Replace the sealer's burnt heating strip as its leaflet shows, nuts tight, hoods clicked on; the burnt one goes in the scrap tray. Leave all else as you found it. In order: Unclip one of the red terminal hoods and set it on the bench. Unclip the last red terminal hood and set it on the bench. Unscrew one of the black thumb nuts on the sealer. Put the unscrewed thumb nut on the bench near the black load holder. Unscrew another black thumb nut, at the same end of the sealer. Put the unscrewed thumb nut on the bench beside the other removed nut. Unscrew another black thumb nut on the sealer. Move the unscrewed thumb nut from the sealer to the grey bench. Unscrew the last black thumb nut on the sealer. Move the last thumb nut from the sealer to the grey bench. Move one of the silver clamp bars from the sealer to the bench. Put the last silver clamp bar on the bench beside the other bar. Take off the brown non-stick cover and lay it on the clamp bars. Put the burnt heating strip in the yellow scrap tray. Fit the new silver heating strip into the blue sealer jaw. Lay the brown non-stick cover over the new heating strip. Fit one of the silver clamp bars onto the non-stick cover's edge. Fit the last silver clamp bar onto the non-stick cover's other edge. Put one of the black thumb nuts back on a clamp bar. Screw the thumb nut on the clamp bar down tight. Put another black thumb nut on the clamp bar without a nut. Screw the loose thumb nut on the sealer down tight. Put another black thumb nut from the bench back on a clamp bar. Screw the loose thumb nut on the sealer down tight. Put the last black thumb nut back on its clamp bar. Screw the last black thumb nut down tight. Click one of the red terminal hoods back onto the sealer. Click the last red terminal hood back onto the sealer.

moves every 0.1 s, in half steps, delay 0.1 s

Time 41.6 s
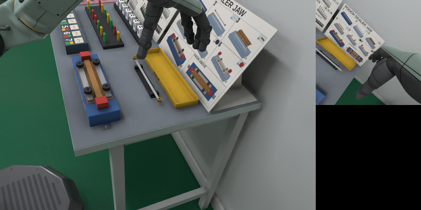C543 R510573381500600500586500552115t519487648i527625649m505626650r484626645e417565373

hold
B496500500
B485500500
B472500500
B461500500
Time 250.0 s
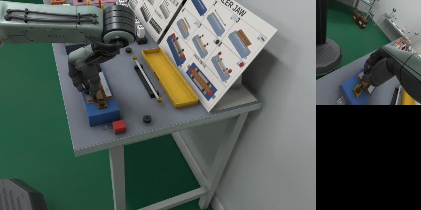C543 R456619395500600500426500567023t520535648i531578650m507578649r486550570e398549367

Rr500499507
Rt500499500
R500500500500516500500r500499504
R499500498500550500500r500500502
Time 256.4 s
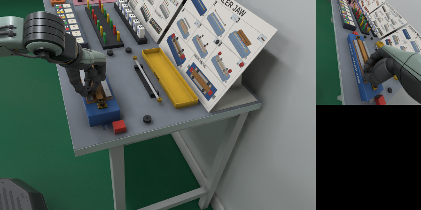C543 R456619395501600500530500595014t519540648i530573650m508573649r486551567e363562361

R502502499499416503500
R502500499499414503500
R502500499498414501500
R503502501498416501500
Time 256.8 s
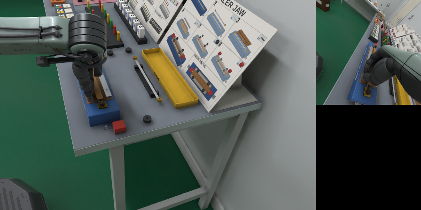C543 R456619395501600500466500594014t519539648i530573650m508573649r486551567e383557362

R503500501499424503500t501508498i499494498m500496498
R502500499499450503500t500503499i500498499m500499499
R500500500498478501500t499500500i500501500m500501500
R500500500497492499500t500499500
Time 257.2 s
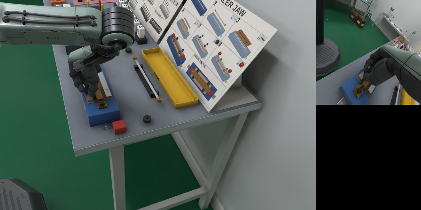C543 R456619395500600501427499568015t519539648i531573650m508574649r486551567e398550366

Ri500501500m500501500
Rt500499500m500501500
Rt500497500i500503500m500503500
R500500500500504500500m500504500
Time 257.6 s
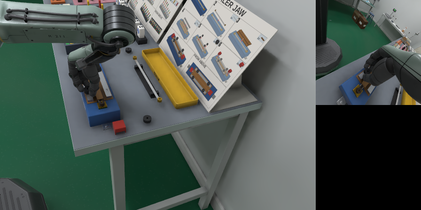C543 R456619395500600500426500567018t519537648i531575650m507575649r486551567e398549367

R500500500500534500500i499503500
R499500498500568500500i500502500m500501500r500499503
R499498498502584499500r500498505
R497498499502588499500t500499500m501500501r500497507
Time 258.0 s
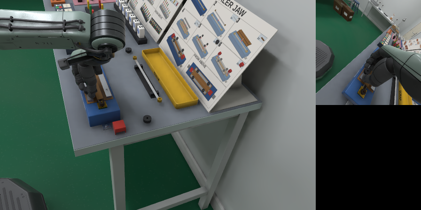C543 R456619395500600499453501588024t519535648i530578650m507578649r487551569e392553364

R497500499500588500500r500498507
R497500499502586499500r500499506
R498500501501584497500r500500505
R498500501501580497500
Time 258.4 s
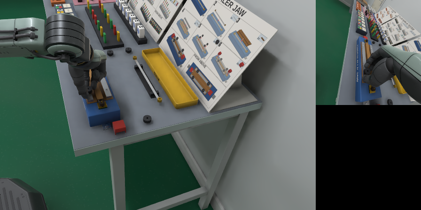C543 R456619395499600500518500598025t519534648i531579650m508578650r487548577e373560361

R498500501501574497500
R498500501501570497500
R498500501501564497500
R498500501499560498500
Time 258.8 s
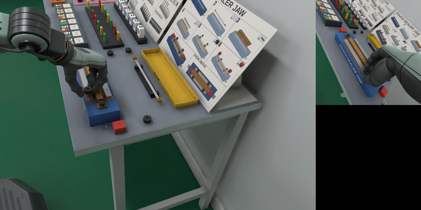C543 R455619395499600500567500574025t519534648i531579650m508578650r487548579e355563361

R499500503499556498500
R501498502501552497500
R501498502501548497500
R499500503500546500500
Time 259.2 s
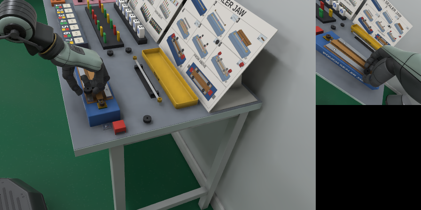C543 R455619395500600500592500540025t519534648i531579650m508578650r487548579e346564360

R499500503500546500500
R501500502499546498500
R500500500499548498500
R500500500500550500500
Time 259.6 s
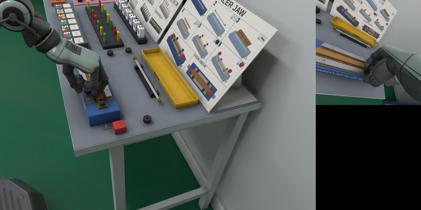C543 R455619395500600500600500504025t519534648i531579650m508578650r487548579e344564359

R501500502500552500500
R502500503498556501500
R501500502498562501500
R501500502500566500500
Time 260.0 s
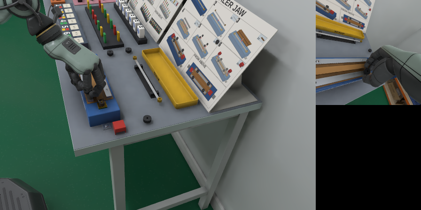C543 R455619395500600500593500463025t519534648i531579650m508578650r487548579e349564361

R501500502501570502500
R501500502499576503500
R501500502499580503500
R502500503499582503500i500499500m500498500
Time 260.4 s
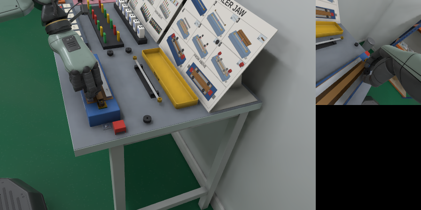C543 R456619396501600501558500419025t519534648i531579650m508578650r487548579e360562369

R501500502499582503500t500504500i500495500m500495500
R501500502499578503500
R502500499499550503500i500496500
R502498499501518504500t501500500i500499500
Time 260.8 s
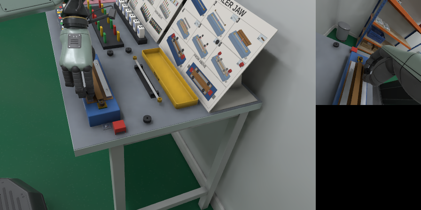C543 R456619396502600500503500400019t519537648i531575650m508576651r487548579e376557379

Rt501511497i499495498m499493497r500500498
R498500501t502516495i499493497m499491496r500500496
Rt502518494i499492497m499491496
R500500500500500500500r500500496
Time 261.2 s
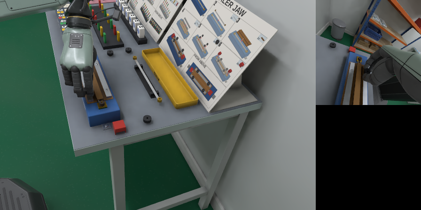C543 R456619396500600500500500400014t520539648i531573649m508573649r487548577e379556381

R500498500500484500500t502518494i498491497m500491496r500500497
R497500499500450500500r500500497
R497500499502426499500t501517495r500501497
R497498499502418499500t501518494i498490497r500501497
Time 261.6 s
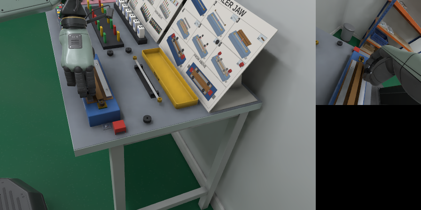C543 R456619396500600500525500403014t520540647i531573649m508573649r487549573e374558378

R497500499500418500500t501521493i498489497m500490496r500501497
R499500498499420498500t501522492i498488496m499489496r500501497
R499500498501424497500
R497500499502428499500t501521493i498489496m500490496r500501498
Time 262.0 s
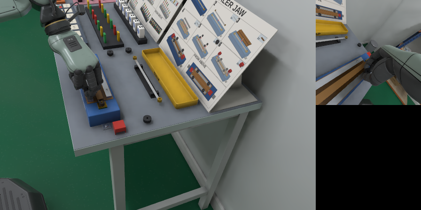C543 R456619396499600499577500436013t520540648i531573649m508572649r486550569e359562368

R499500498502432499500t500519494i498490497m500491497r500502499
R499500498502438499500t500517495i499491497m500492497
R499500498502444499500t500515495i499492497m500493497
R499500498502446499500t499513496i499493498m500494497
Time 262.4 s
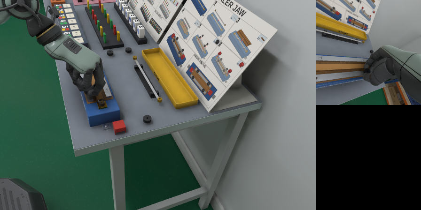C543 R455619396499600499598500481013t520540648i531573649m507573650r486552567e348564361

R499500498502450499500t499510497i499495499m500495498
R499500498502452499500t499509497m500495498
R499500498502454499500
R499500498500454500500t499508498m500495498
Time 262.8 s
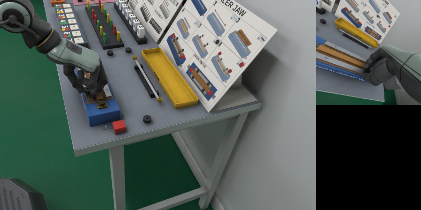C543 R455619395500600500598500520014t520540648i531573650m508573650r486552567e345564359

R499500498500452500500t499508498m500496498
R499500498501452502500m500495498
R501502497501450502500
R501502497501446502500
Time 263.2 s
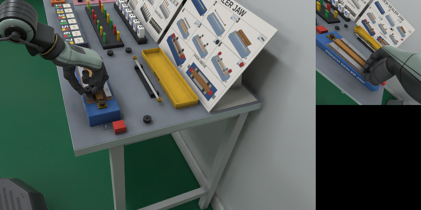C543 R455619395500600500584500554015t519540648i531573650m508574650r486552567e347564360

R499500498501442502500
R502502499501436502500i499495498m500496498
R502502499499430503500t499507497
R501500497498426501500t499508498m500496499
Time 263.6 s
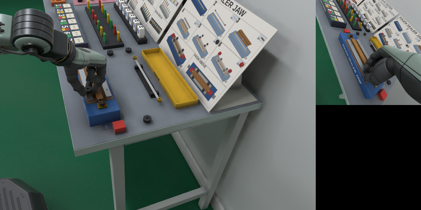C543 R456619395501600500550499587014t519539648i531573650m508573650r486552567e357563361

R502500499499422503500t499510497i499494498m500495498
R502500499499418503500t500516495i498492497m500492497
R502500499499414503500t501518494i498491497m500491496
R503500501499412503500i498491497m500491497
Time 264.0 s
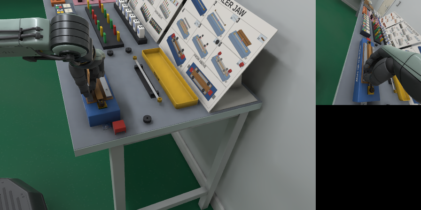C543 R456619395501600500490500600014t519540648i531572649m508573650r486552567e375559361

R503500501499414503500
R503500501498418501500i498490497
R503500501498436501500t500510497i499495498m500495498
R501500502498466501500t500501500i500499500m500499500
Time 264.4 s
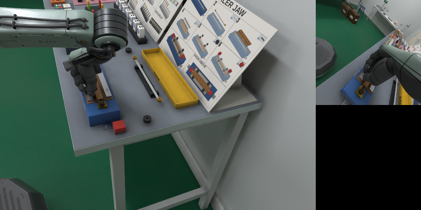C543 R456619395501600501433500574014t519540648i531573649m508573650r486552567e394552365

R500500500498486501500t500499500i500501500m500501500
Rt499499500
Ri500501500m500501500
Rt499499500m500501500
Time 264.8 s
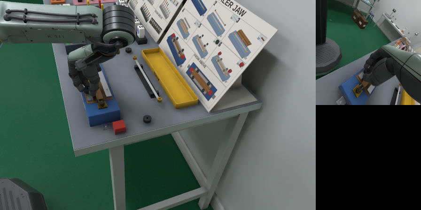C543 R456619395501600501426500567017t519538648i531574650m508574650r486552567e398549367

R500500500498500501500t499498500i500502500m500503500
hold
Ri499502499m500503499
R500500500500518500500i500501500r500499501
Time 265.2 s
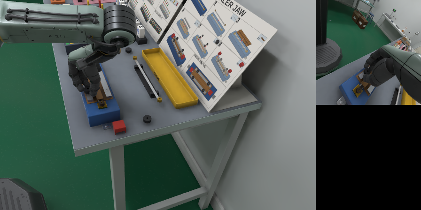C543 R456619395500600500426500567021t518536648i531576650m508577650r486552567e398549367

R499500498500552500500t501499500i500501500m500501500r500498505
R497500499500576500500i500501501r500498506
R496498498502586499500
R497498499502588499500r500499504
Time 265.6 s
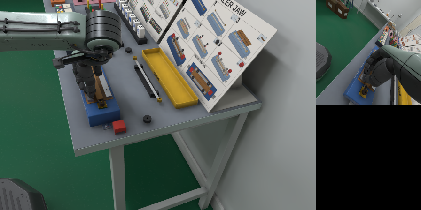C543 R456619395500600499460500592023t519535648i531578650m508578650r487550572e390554363

R498500501502588499500t500499500r500499504
R498502501499584498500t500499501i500501500r500499505
R497502499499582498500
R498500501501578497500
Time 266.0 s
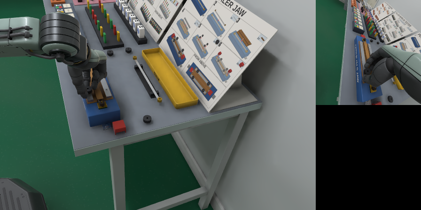C543 R456619395499600499525501597025t519534648i531578650m508578650r487549578e370561361

R498498501501572497500t500499500r500500501
R498498501501566497500
R498500501501562497500r500500501
R498500501501558497500
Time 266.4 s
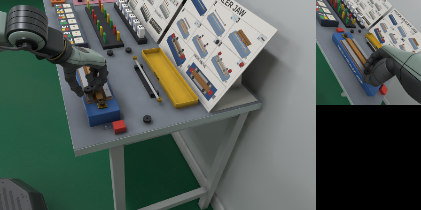C543 R455619395499600500572501570026t519533649i531579650m508578650r487549579e354563361

R501500502499552498500
R501500502499550498500
R501500502499548498500
R498502501500546500500
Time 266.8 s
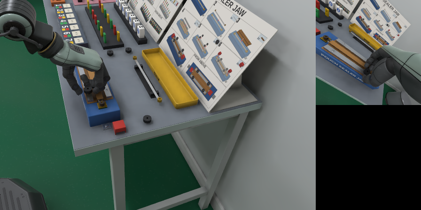C543 R455619395500600500594500535026t519533649i531579650m508578650r487549580e346564360

R498500501500546500500
R501498502499548498500
R501498502499548498500
R501500502500550500500
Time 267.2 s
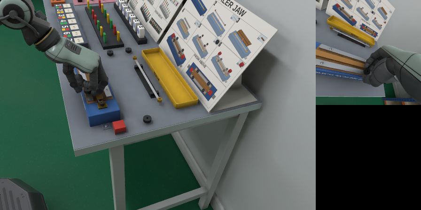C543 R455619395500600500600500499026t519533649i531579650m508578650r487549580e345564359

R501502502500554500500
R499502503498558501500
R499500503498564501500
R501500502500570500500
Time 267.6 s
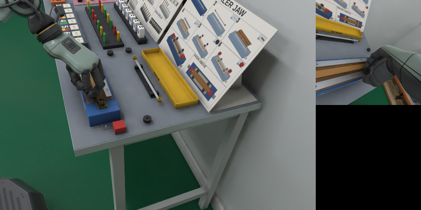C543 R455619396500600500590500457026t519533649i531579650m508578650r487549580e350563361

R503500501501574502500
R501500502499576503500
R501500502499580503500
R503500501499582503500t501504500i500497500m500497500
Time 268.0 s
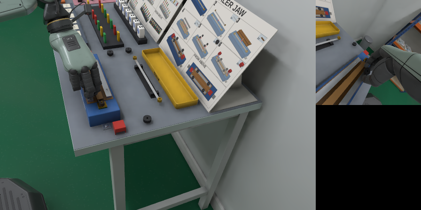C543 R455619396501600500552500415026t519533649i531579650m508578650r487549580e362562370

R503500501499582503500t501505500i500495500m500496500
R501500502499566503500t500505500i500495500m500495500
R500500500501534504500t501508498i500496499m500497499r500500499
Rt502517494i499492497m500492496r500500496
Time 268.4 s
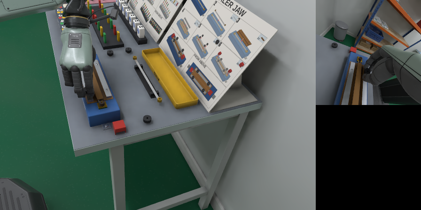C543 R456619396501600500501500400018t519538649i531575650m508575650r487549580e377557380

Rt503523492i498490496m500489495
Rt502522492r500500496
R500498500500484500500t503525490i498489496m499489495r500500497
R500498500500450500500t502525491r500500497
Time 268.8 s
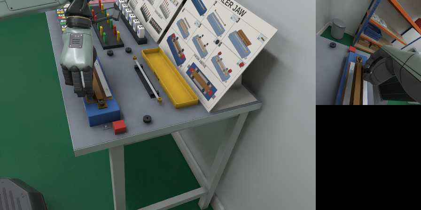C543 R456619396500600500502500400014t520540648i531573649m508573649r487549575e379556381

R497496499500426500500t502524491r500500497
R499496498502418499500t502523492m500490496r500501497
R499498498502418499500t502521492i498490496m500491496r500501497
R499498498501420497500t501519493i498491497m500492497r500501497
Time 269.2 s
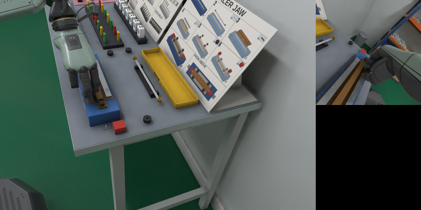C543 R456619396499600500554501416013t520541648i531573649m508573649r487549571e366561373

R499498498501424497500t501518494r500501497
R499498498502428499500t501518494m500493497
R499498498502432499500t501517494i499491497r500502498
R499498498501438497500t500516494
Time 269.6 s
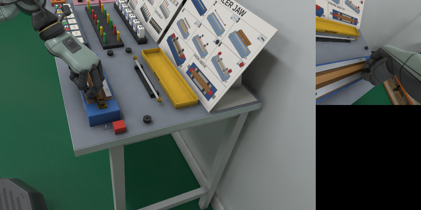C543 R455619396499600500591501459014t520541648i530574649m508574649r487551568e352563363

R499498498502444499500i499492497
R502498499502448499500
R502498499502450499500t500519493i498490497m500491496
R500496500502452499500t501522492i498489497m500490496
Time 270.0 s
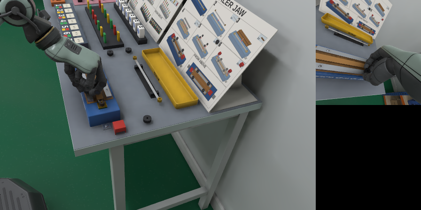C543 R455619395500600499600500501014t520540648i531573649m508573649r487552567e345564359

R500496500502454499500t501524491i498488496
R502498499502454499500
R502498499500452500500t502522492i498490496
R500498500500450500500t502521493i498491497m499491496
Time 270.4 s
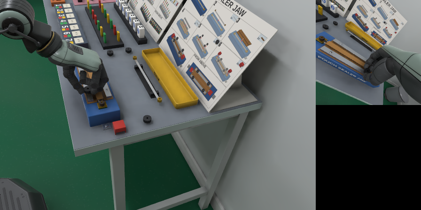C543 R455619395500600500593500537013t519541648i531573649m508574649r487552567e345564359

R502498499501448502500t501520493
R502498499501446502500t501519494i498492498m499492497
R502498499500442500500t501518494
R502498499500438500500t501517494m500493497
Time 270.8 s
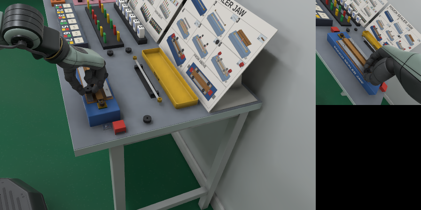C543 R455619395500600500570500571013t520541648i531573649m507573649r487552567e351563360

R502498499500432500500t501516494i499492497
R502498499499426503500t500514495i499493497m501494497
R503498501499422503500i499493498m500495498
R503498501499416503500t501516495i498492498m500493498
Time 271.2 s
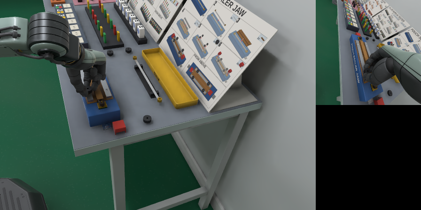C543 R456619395501600500523500597014t520540648i531573649m508574649r487552567e365562361

R503498501498414501500t501520493i498491497m500492497
R501498502498414501500
R501498502498414501500i498489496m500491496
R501498502498418504500t500519494i498490497m500491497
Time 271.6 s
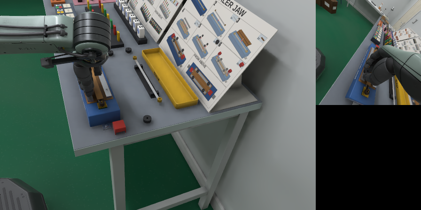C543 R456619395501600501458500591014t520540648i531573649m508573649r487552567e385556362

R501498502498434504500t500511497i499494498m500495498
R501498502498464501500t500501500i500499500m500499500
R500498500497486499500t500499500i500501500m500501500
Rm500501500
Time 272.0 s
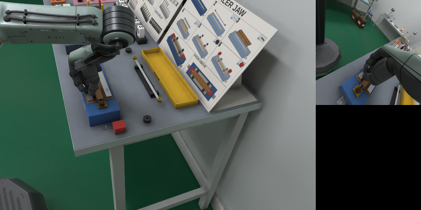C543 R456619395501600501426500568016t521539648i531574650m508574650r487552567e398549366

Ri500501500m500501500
Rt499499500m500501500
Rt499498499i500502499m500503499
hold
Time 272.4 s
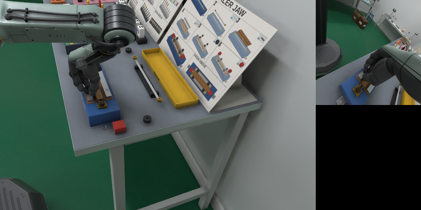C543 R457619395500600500426500567018t520538648i531576650m508575650r487552567e398549367

R497500499500516500500
R497500499500552500500t500499500m500501500r500499501
R497502499500578500500t500498501i500501501m500501501r500498506
R498500497500586500500r500496508
